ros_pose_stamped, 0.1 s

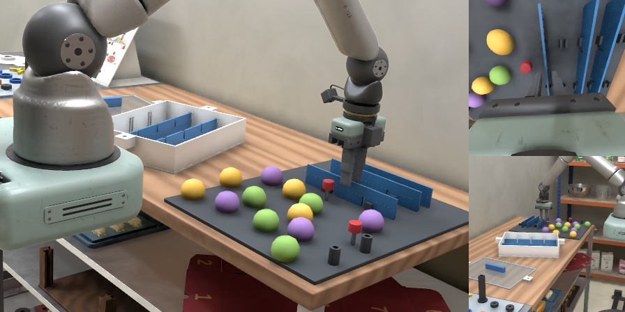R 594 -114 55, 0 0 -100, 100 0 0, 20. Base. Camera -456 -892 499, 65 69 -31, 74 -66 8
pose: {position: {x: 0.5944, y: -0.1139, z: 0.0555}, orientation: {x: 0.708, y: 0.706, z: -0.002, w: 0.001}}
gripper: {position: 0.0202}
base: {forward: 0.0000, left: 0.0000, turn_left: 0.000}

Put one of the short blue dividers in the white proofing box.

pose: {position: {x: 0.5944, y: -0.1139, z: 0.0425}, orientation: {x: 0.708, y: 0.706, z: -0.002, w: 0.002}}
base: {forward: 0.0000, left: 0.0001, turn_left: 0.000}
